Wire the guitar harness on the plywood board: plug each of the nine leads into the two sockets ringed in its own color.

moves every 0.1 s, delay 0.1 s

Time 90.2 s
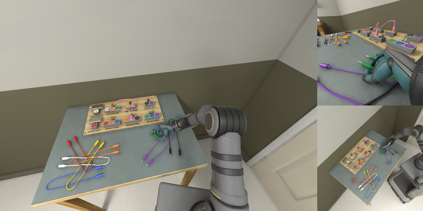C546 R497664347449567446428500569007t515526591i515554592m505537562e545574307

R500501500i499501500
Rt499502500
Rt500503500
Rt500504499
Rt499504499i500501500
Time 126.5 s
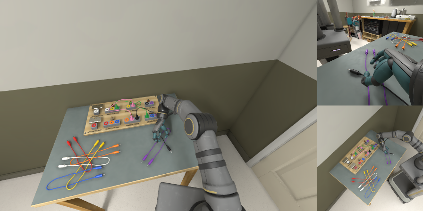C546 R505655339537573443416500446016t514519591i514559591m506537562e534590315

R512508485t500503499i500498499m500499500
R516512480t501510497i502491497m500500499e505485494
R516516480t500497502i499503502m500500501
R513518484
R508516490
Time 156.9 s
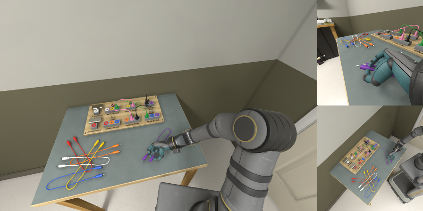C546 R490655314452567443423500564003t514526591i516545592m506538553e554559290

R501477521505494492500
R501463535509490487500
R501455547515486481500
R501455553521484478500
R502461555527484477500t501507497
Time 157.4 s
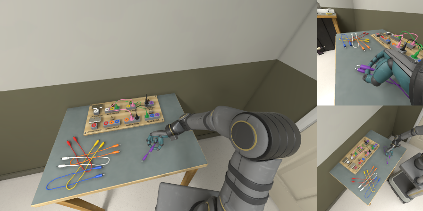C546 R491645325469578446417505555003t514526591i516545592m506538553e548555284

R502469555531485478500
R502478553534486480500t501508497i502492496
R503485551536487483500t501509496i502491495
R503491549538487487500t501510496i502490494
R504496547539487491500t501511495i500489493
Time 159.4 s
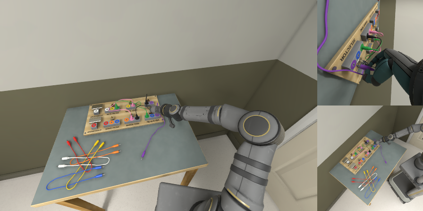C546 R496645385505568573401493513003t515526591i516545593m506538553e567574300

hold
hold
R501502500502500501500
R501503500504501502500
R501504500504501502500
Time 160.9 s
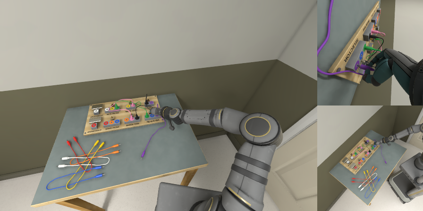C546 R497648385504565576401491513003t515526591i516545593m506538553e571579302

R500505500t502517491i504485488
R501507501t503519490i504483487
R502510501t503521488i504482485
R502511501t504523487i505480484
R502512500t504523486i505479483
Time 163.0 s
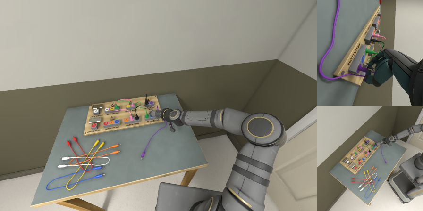C546 R496647380503568573401492512005t512525590i515547592m506538553e571577300

R493475468471502505500t501492501i499512499m500500505
R491478470466502506500t502496501m500500506
R491481472464503507500t502500500m500500505
R491486472462503507500m500500504
R490491471461503507500m500499503
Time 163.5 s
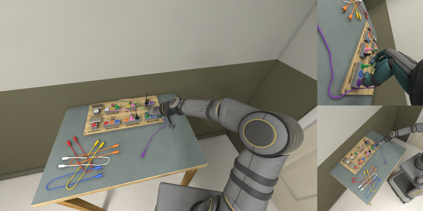C546 R493639367499591542402491517017t513518591i514559591m506537559e557559288

R490498470461503507500
R490503470461502506500m500500502
R490510469461502507500
R489515469461502507500
R489523468462503507500
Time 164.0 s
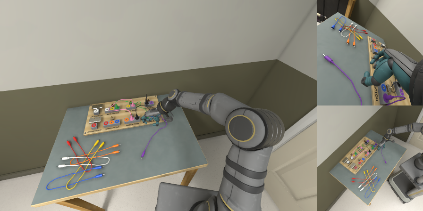C546 R487639350488597478404494527016t514519591i514559591m506537562e551561293

R489529468464503506500
R490533470470502505500
R492533474477501504500e499525522
R494527481486501503500
R497519487
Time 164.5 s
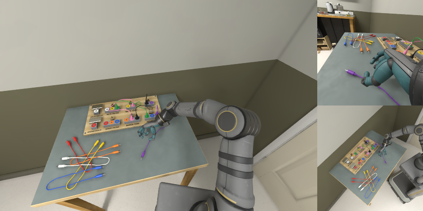C546 R482652336479575438405500532016t514519591i514559591m506537563e552572304

R499509493
hold
hold
hold
R499502495t500501500
R498504489t501507498i501494498m500500499
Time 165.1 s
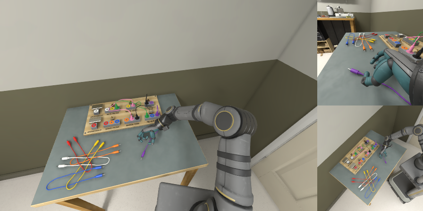C546 R481655333478573435405500532016t514519591i514559591m506537563e552575306

R495509480t501502500i500498501m500499500
R494513475t500506498i500495498m500500499
R494517476t501513495i502489495m500500497
R496518482t500500499i500498500m499500500
R498515490t500496502i499504503m500500501
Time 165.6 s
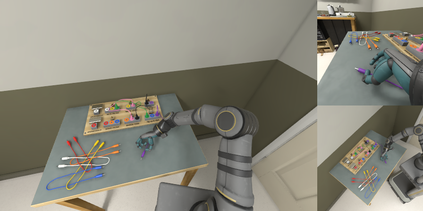C546 R479659327478573435405500532009t514524590i515555590m506537562e553574306

R499510495i498507504
R500507498t498493503m500500501
Rt499497501
R501501500
Ri500502500
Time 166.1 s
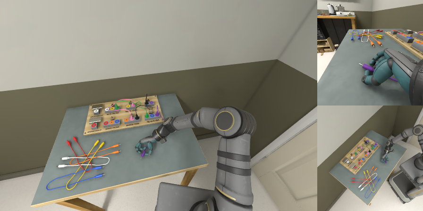C546 R478664323478573436405500532011t515522590i514556591m505537562e553576307

hold
Rt500502501i500498501
Rt500504501i500496501
Rt500504500
Rt499504500i500495500
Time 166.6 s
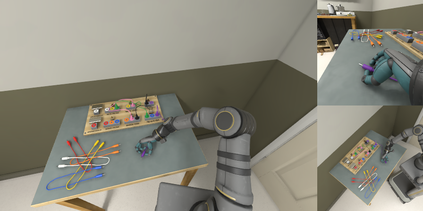C546 R478664323478573436405500532010t515523591i515555592m505537562e553576307

Ri500495500
hold
Rt499502500i500495500
Rt499498500i500499500
Rt500502498i501497498m500500499
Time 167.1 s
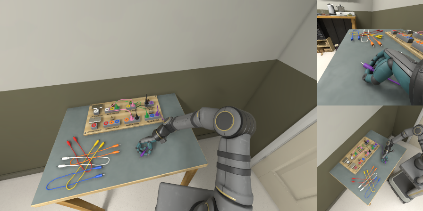C546 R478664323478573436405500532004t515526591i515550592m505537562e553576307

Rt500506496i501494496m500500497
Rt501510495i502491495
Rt500509496m500500497
Rt500510496i501491496m500500497
R501497500t500509497i501492497
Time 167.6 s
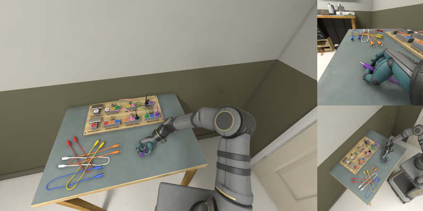C546 R478664323478573436405500532002t516527589i516548590m505537560e553576307

R501494500i502492496m500500497
R501489500t501507497i502493496
R501485499t501504499i500496498m500500498
R501480500t502502499m500500498
R501479500m500500498
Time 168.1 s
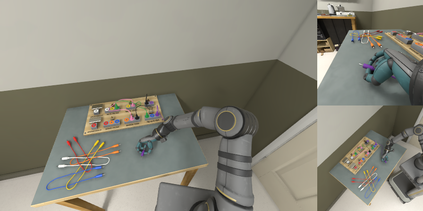C546 R479662323478573436405500532001t514528589i517547591m505537556e553574306

R501484500t501503499i500496498m500500498
Rt501505499i501495498m500501498
hold
hold
hold
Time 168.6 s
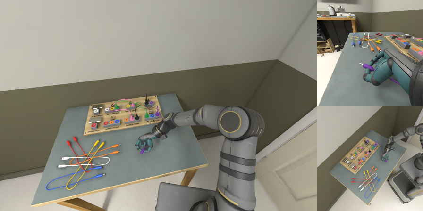C546 R479655323478573436405500533003t515527590i515548592m505538553e553571303

R501492505502499501500
R501481512504498502500
R502464524510497504500
R504451535516495507500
R505444545522493509500
R506443551527491510500t501505498i501494497
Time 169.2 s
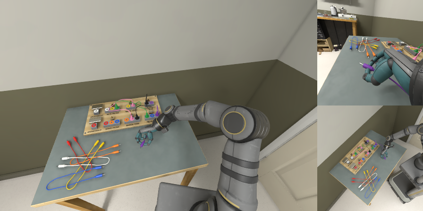C546 R479645330477579443405493529003t515528590i516548592m505538553e554567300

R506447556532490510500t501507497i501493496
R506454560535489509500t501508497i501492496
R506464563537489509500t501509496i502492495
R506474564538489507500t501510496i502491495
R507485564539489506500t501511495i502490493
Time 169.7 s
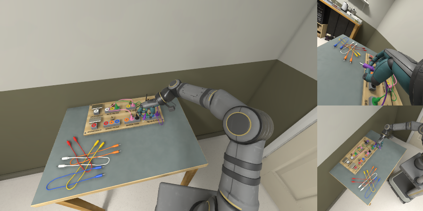C546 R481624356471594481404471504002t515528590i515547592m505538553e554567300

R507494564540489504500
R506504563541489502500t502510496
R506512562541490499500
R506522560541490497500
R505531558540490496500
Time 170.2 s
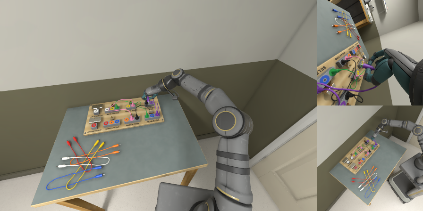C546 R484622386465588532408475470001t514529590i519547592m505538553e553579309

R505540552537490495500
R504545544533492494500
R503545532524494495500
R502541521515497497500t502511495i499489494
R501531511508499498500
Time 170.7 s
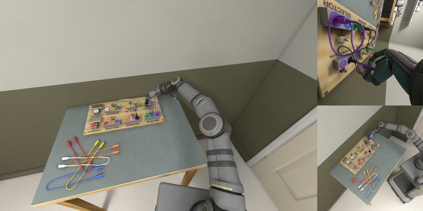C546 R486637409464564568413503451001t514529590i519547592m505538553e548596317

R501520504t501507497i499492496
R501510501t501505498i501494497
hold
hold
hold
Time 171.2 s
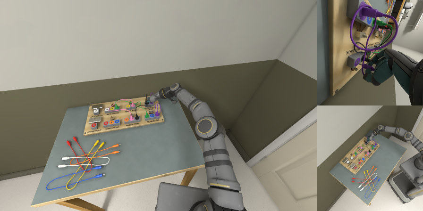C546 R486647412464559572414508450002t514528590i516547592m505538553e547602319

R500499500499502503500
R500499500498504507500
R500499500498505509500
R501500499498505509500
R501501499499504506500
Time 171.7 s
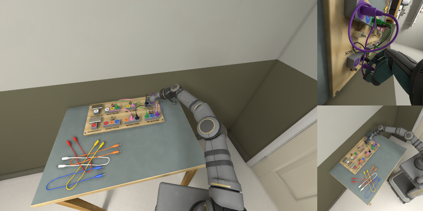C546 R486647412463559572412503453002t514528590i516547592m505538553e549603318

R501502500
R500502500
R500503500
hold
R501502499
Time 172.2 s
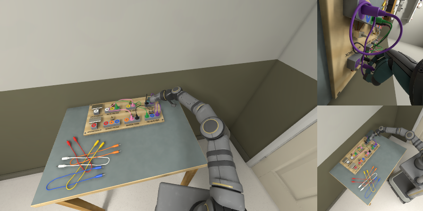C546 R486647412463557573410497457002t514528590i516547592m505538553e551603318

hold
hold
hold
R500496500
R500494500
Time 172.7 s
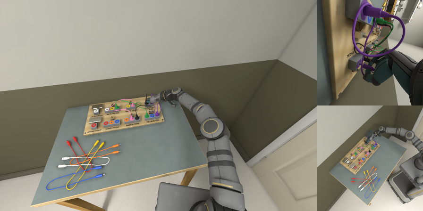C546 R486648412463557573410497456002t514528590i516547592m505538553e552603318

R500495500498498497500
R500499500496497494500
R500501500496497494500
R501503500
R501503500
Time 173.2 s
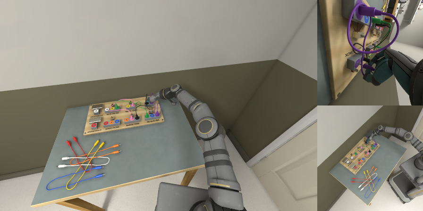C546 R486648412464562570411500454002t514528590i516547592m505538553e547603319

R501503500
R501502500
R501502500
hold
hold
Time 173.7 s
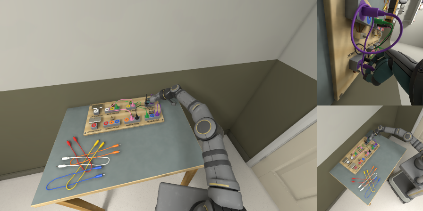C546 R486649412464562570411501454002t514528590i516547592m505538553e546605319

hold
R501501499501501502500t501508496i501491495m500500501
R501502499502502503500t502511495i502489494
R501504500502502503500
R501507500t502514494i503487492
R501509500t503516492i504485490m500500499
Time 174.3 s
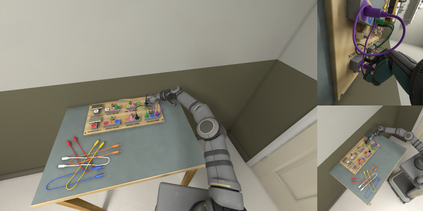C546 R486649412464560571411499455002t514528590i515547592m505538553e549604319

R501510500t503518490i504483488
R502511501t504519489i504481487
R502511501t505521487i505480484
R502513501t505522486i505479483
R502514501
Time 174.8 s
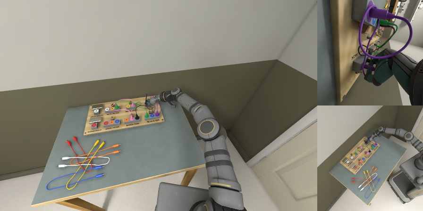C546 R486652412463559572410499455001t512529589i515547592m505538552e549606319

R502514502t507521487
R502511501
R502507501
R502504501
R502503501
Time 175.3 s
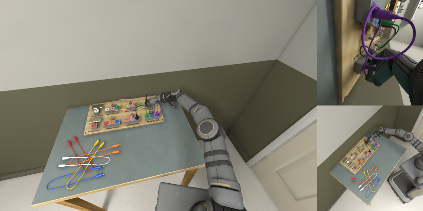C546 R486653413463559572410498456000t510530589i515547592m505538552e549606320

hold
hold
R502502501
R502501501t506515492i503484489m500499502
R502498501500500500500t505504498i501496496m500498506
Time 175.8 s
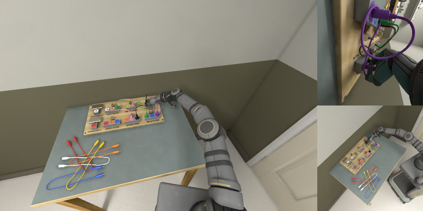C546 R486652412463560572410498455000t510530589i515547592m505538552e549606319

R502495501499501501500t504496501i499506499m500499506
R502490501498502502500t504494501i499507499m500499507
R501485501497503503500t503494502i499507500m500500502
R500483500496504504500t501496501m500500502
R500486500496504504500t500499501i500502501m500501503
